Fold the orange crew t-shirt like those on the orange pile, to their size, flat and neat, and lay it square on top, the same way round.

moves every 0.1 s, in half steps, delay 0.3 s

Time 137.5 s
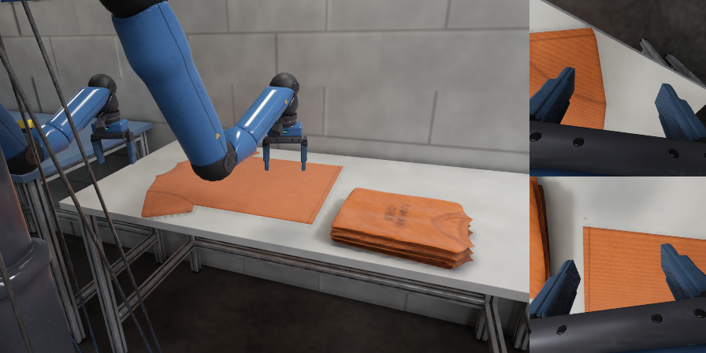C523 R511601503500600500400500509094e469568440 L381601527500600500400500509094e355567455

hold
R503498500500504500500 L501498504500502500500
R508494504503510500500 L501494510500506500500
R512492505506518500500 L500490518500510500500
R518490506506526500500 L501488526500514500500
R522486508506530500500 L503484531500516500500
R525484508507534502500 L501480536500518500500
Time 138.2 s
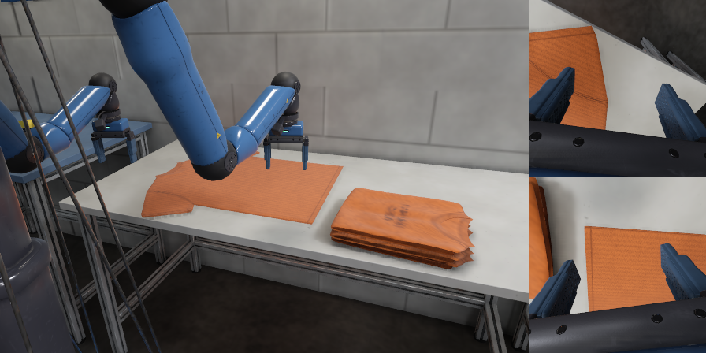C523 R513600503500600502401500517094e470567440 L381600529500600500401500513094e356566458

R528484508507536502500 L501478538500518500500
R528484508507538502500 L501478536500518500500
R528482505507538502500 L500478534500520500500
R528482505508536504500 L498476535500520497500
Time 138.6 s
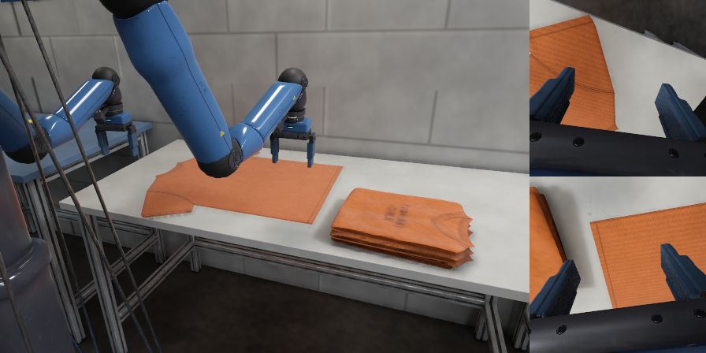C523 R518597505500600507409497541094e473566441 L382596537500600500404500526094e358561465

R529482507508536504500 L498474535500518497500
R528482505508538504500 L498474535500518500500
R528482505508538504500 L498474535501520502500
R529480504507536505500 L497472534500520500500
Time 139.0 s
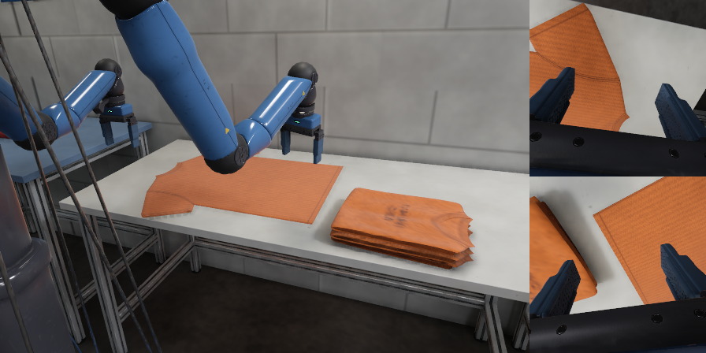C523 R525593507500599513425492565094e477564443 L382591545501600499409501541094e359556473

R529480504508536506500 L496472532502518499500
R528480502509536505500 L496472532502518499500
R528480502508536504500 L494470531500520500500
R530480501508536506500 L494468531500520500500
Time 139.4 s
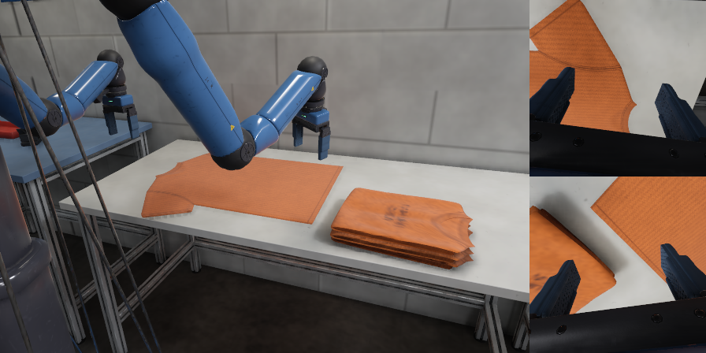C523 R531589508501598518447485584094e481563443 L381585553501600500416501554094e359550480

R530480501508536506500 L493470529500520500500
R530480501508536506500 L495470528502518499500
R530478498509536508500 L495468528502518499500
R530478498509536508500 L492466528500520500500
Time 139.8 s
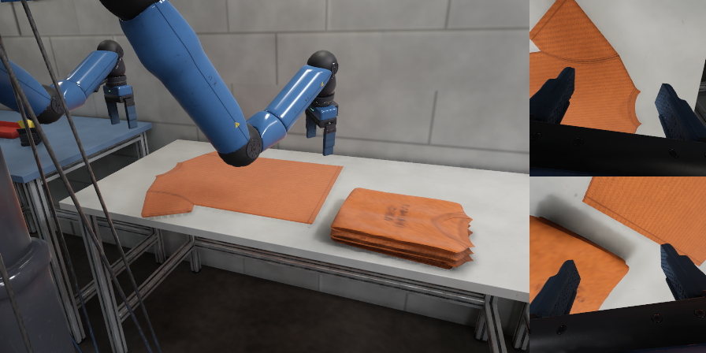C523 R538585509502597524473477594094e485561444 L380578560501600499425501566094e360543486

R528478500509536508500 L491466526500520500500
R530478498509536508500 L492464525502518499500
R529478497508534509500 L492464525502518499500
R530476496508534509500 L489464525500520500500
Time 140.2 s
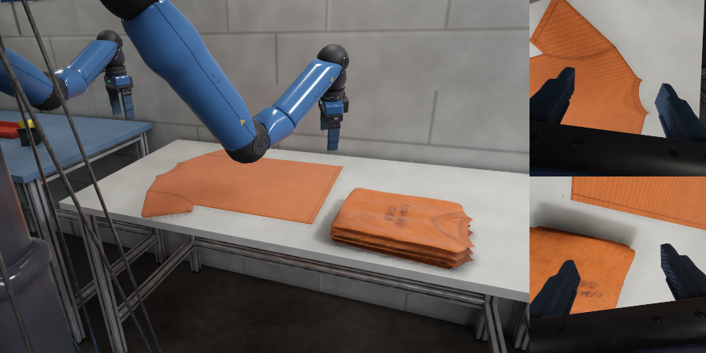C523 R545580509504595530502470595094e488559444 L378571566502600499436502577094e359536492

R530476496509534508500 L491464523500520500500
R530478496509534508500 L490464522502518499500
R530476496511536509500 L490464522502518499500
R529476494511536509500 L488462520500520500500
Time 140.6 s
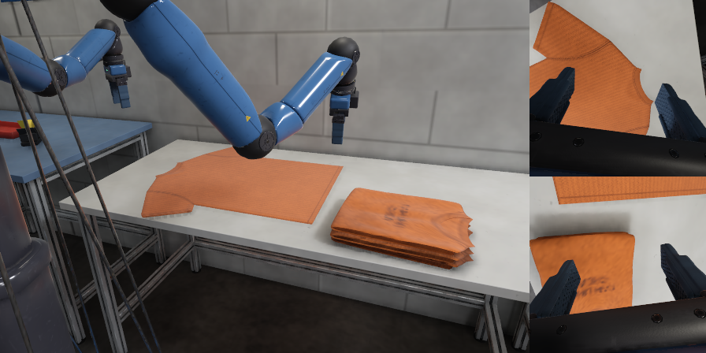C523 R551575508506594534530465589094e492557444 L376563572502600499448502586094e359528497

R529476491509534511500 L490462519500520500500
R530476493510534512500 L489462517502518499500
R530476493512534511500 L489460517502518499500
R529474491511532509500 L487460516500520500500
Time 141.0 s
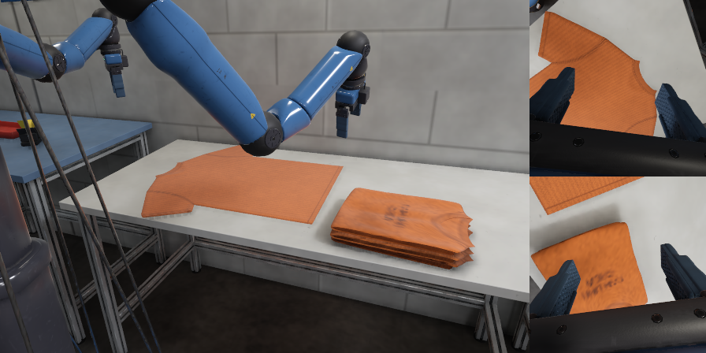C523 R558570507509592539555463574094e496555443 L374555576502600499462502592094e358519502

R529474491510532512500 L486460514500520500500
R528474490510534512500 L486460514502518499500
R529474488512534511500 L487460513502518499500
R529474488513532513500 L486460512501520502500
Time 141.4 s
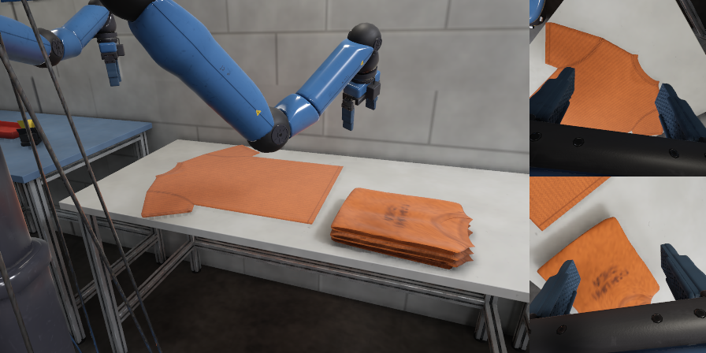C523 R565565505511589544576463554094e500553442 L371546580503600499476502597094e357511505

R529474488512532514500 L486460512501520502500
R529474488510532512500 L486458509502518499500
R528474487513532513500 L486458509502518499500
R527472485513532513500 L484460508500520500500
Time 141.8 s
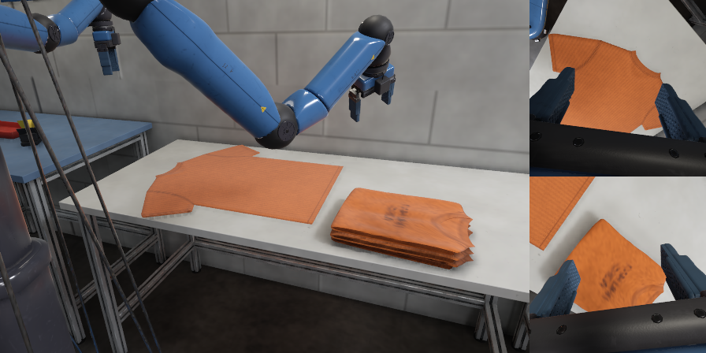C523 R572559503515586549590468529094e504550441 L368538583502600499491501600094e355502508

R527472485512532514500 L484458506500520500500
R527472485513532515500 L484458506502518499500
R525474487513528513500 L485462504502518499500
R524476485512526511500 L487464503500516500500
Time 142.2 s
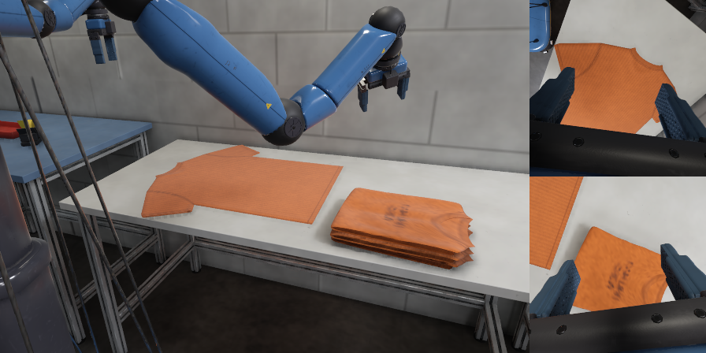C523 R578553500519583552597476503094e508548439 L365528585503600499506501600094e353493509

R518480487509522511500 L490470501500512500500
R514484491506516508500 L493478501500510500500
R509490495504510505500 L496488501500506500500
R503496497
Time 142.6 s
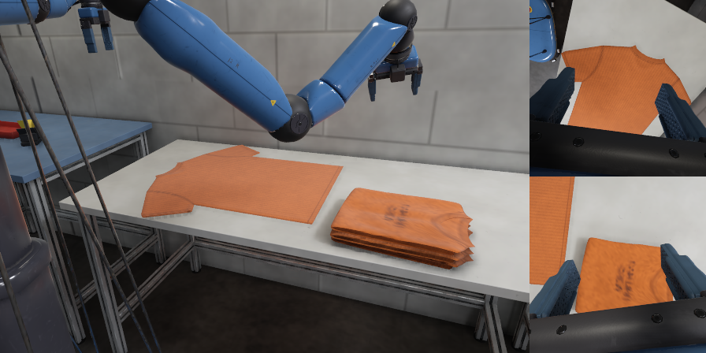C523 R583548497522580555597487481094e511546437 L362521586503600499518500598094e352485510

hold
hold
L499498498
L499498498 B501500499
B504500497
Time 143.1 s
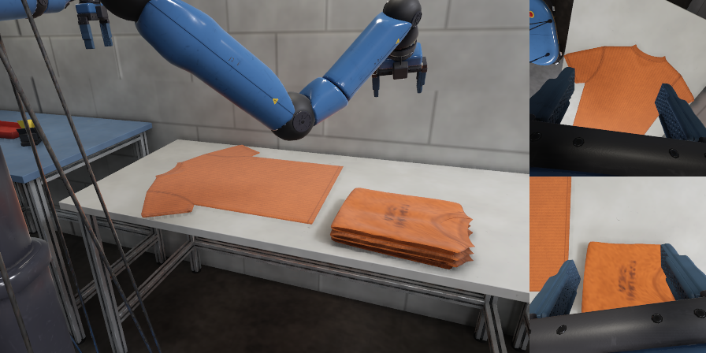C523 R584547496522580556597489477094e511545437 L361519586503600499521500598094e351483510

B508499493
B512498490
B516498487
B520497484
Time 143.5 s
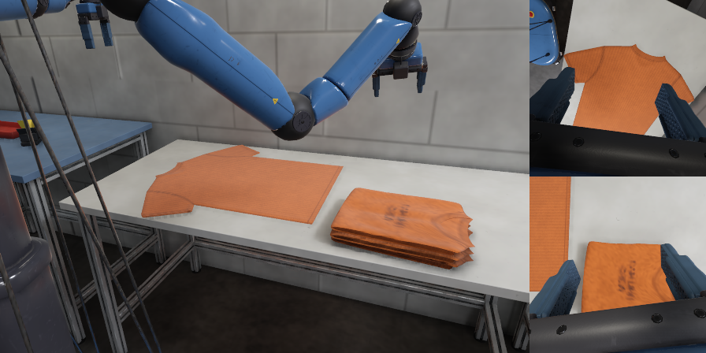C523 R585546496523580556597489476094e512545437 L362519586503600499521500598094e353483512

B523497481
B525497479
B526496478
B528496476
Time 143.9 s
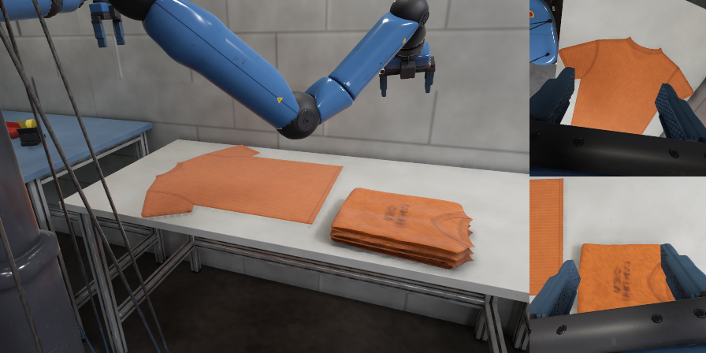C523 R591546495525580554595489472094e516545440 L373519596503600499526500597094e361483522

B530496475
B531496474
B531495474
B530495475
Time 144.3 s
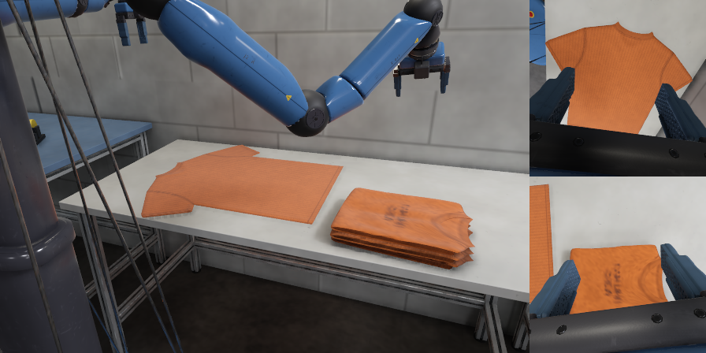C523 R601546492529580553593489465094e522545443 L390519609503600499532500595094e373483537

B530496476
B528496476
B526496477
B523497480
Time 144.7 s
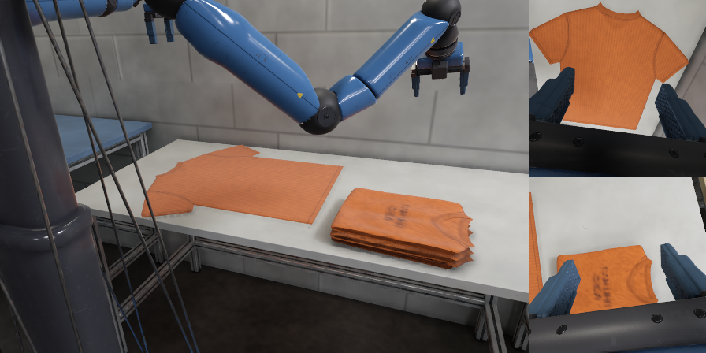C523 R612547490533580550590489458094e529545446 L411519622503600498540500592094e388483551

B521498483
B518498486
B514498488
B510498491
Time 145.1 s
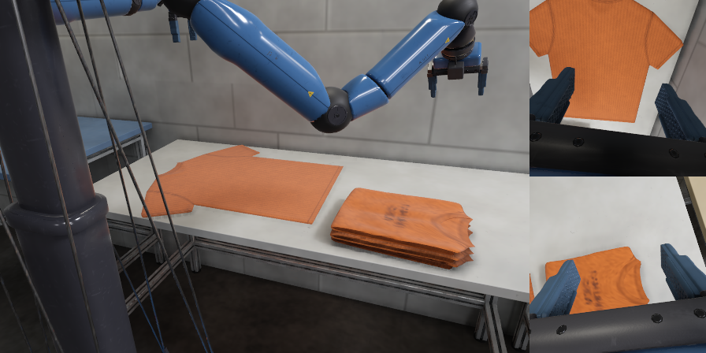C523 R620547486536580548587489452094e534545448 L429519632503600498546500589094e400483562

B506499495
R499498496502500499500
hold
hold
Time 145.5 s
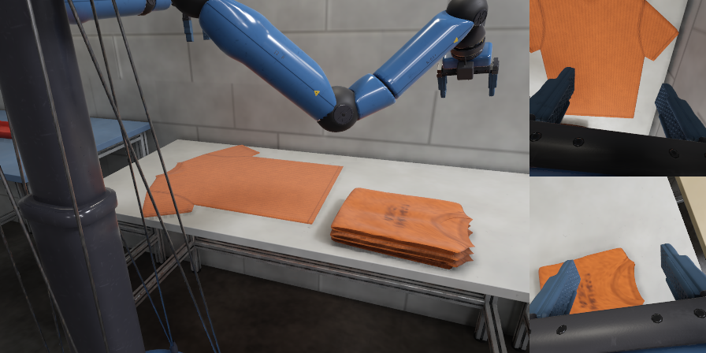C523 R624547484538580546585489449094e537545449 L438519636503600498549500587094e406483566

hold
hold
hold
hold
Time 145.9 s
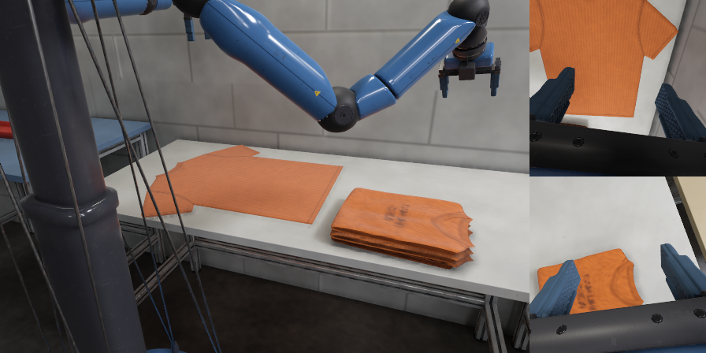C523 R624546483538579547585489449094e537546449 L438519636503600498549500587094e406483566

hold
hold
hold
R499502498 L499504498
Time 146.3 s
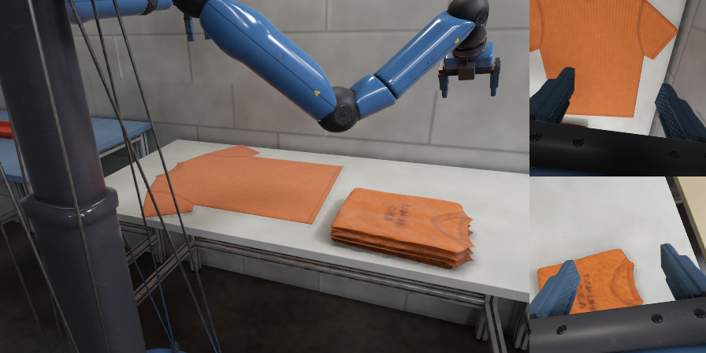C523 R625547484538580547585489449094e537546449 L438519636503600498549500587094e406483566

R500516500e500516500 L500516500e500516500
R500532500e500534500 L500532500e500530500
R501546502e500544500 L500544500e500544500
R501552502e497546500 L501550502e500552500
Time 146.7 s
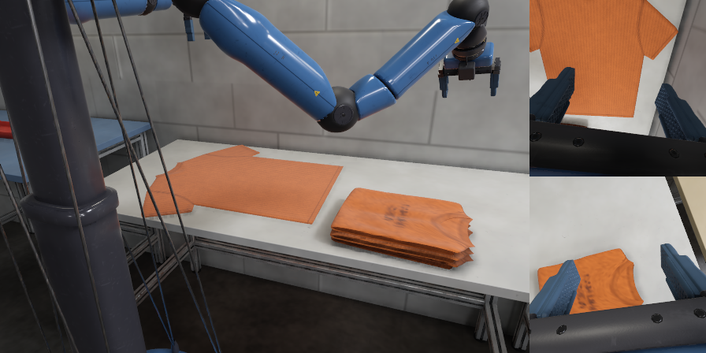C523 R624547484539580547585489449094e537547449 L438520636503600498549500587094e406485566

R500550500e497544500 L500548500e500548500
R499540498e500540500 L499540498e500542500
R499534498e500538500 L499538498e500538500
R499532498e501538502 L499534498e500534500
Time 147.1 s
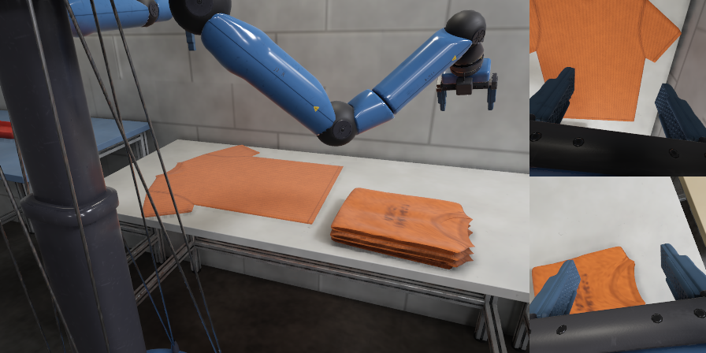C523 R624558484538580547585489449094e536557449 L438530636503600498549500587094e406496566

R500524500e506534500 L499524498e500524500
L500508500
hold
hold
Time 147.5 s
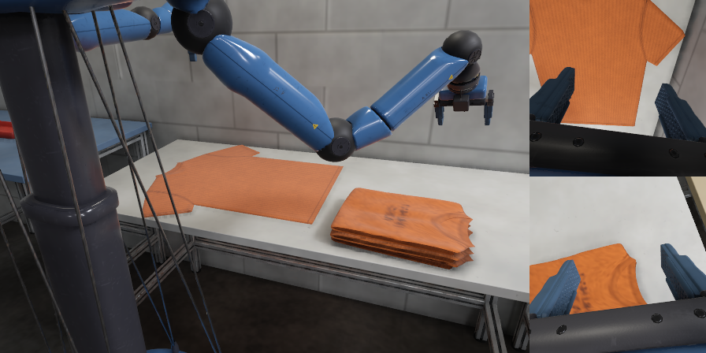C523 R624566484538580547585489449094e537565449 L438539636503600498549500587094e406503566

hold
hold
R488502502 L503512500503502500500
R480504504 L506526500504506499500
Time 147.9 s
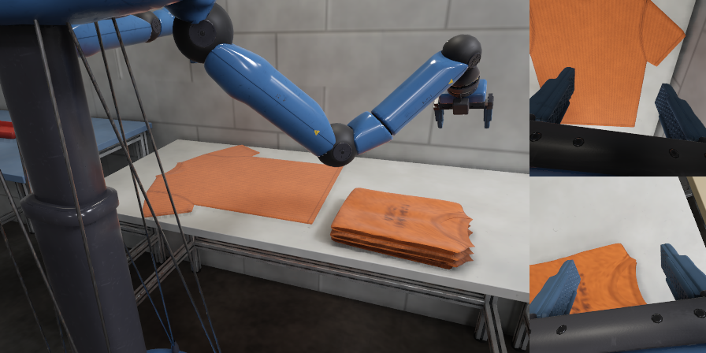C523 R624566484538580547585489449094e537566449 L438539636503600498549500587094e406503566

R471504506498498501500 L507536499507508499500
R467504507 L507540499509508498500
R460506508500498503500 L507548496510510499500
R455508509500498503500 L509552495512512498500
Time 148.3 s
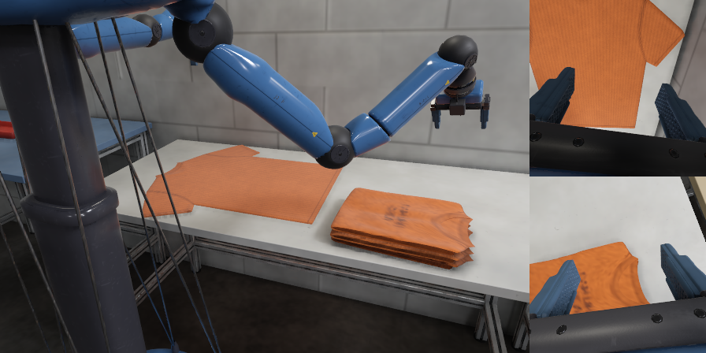C523 R621567484538580547585489449094e535568449 L439543636503600501551498586094e407512566

R449510511498498504500 L509558492514514498500
R445512512498498504500 L508562491516514497500
R441516513498496504500 L507566489516516497500
R441518513 L501566486514518498500
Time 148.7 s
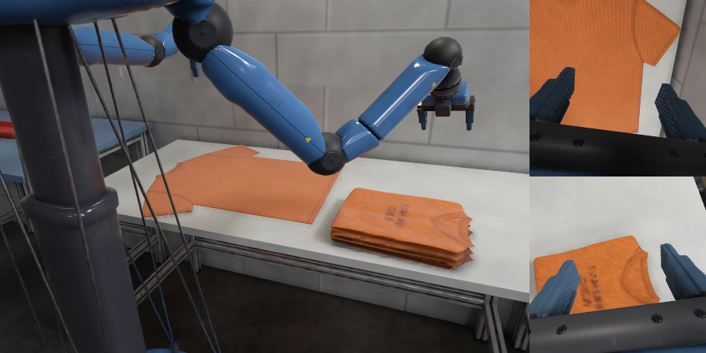C523 R612569486536581547586490451094e529573450 L441554635505599509558490581094e407529562

R441518513498498504500 L496564480514520501500
R441518513498496504500 L494562474514524504500
R442520512498496504500 L493562464513524503500
R443524513 L490562456513524503500
